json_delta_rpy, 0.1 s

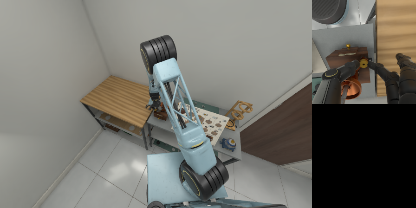R 669 149 122, 11 -4 -99, 61 79 3, 20, tips 0 -24 176, 30 97 176, 0 20 178, -30 95 176. Base. Camera 17 197 986, 64 -5 -77, -8 -100 0

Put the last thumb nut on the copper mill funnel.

{"arm": {"position": {"x": 0.2, "y": 0.0, "z": -1.4}, "rotation": {"roll": 0.0, "pitch": 0.0, "yaw": -0.5}, "grip": 0.04}}
